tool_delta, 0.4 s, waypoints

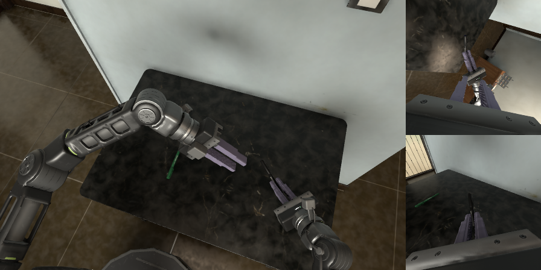R 188 844 240, -28 55 79, 88 -18 44, 9. L 56 678 251, 76 58 -30, 63 -77 10, 30. Camera 1010, -4 90 44, 100 4 0

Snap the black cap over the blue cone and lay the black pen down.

R513508599506492504491 L500501496500500500500
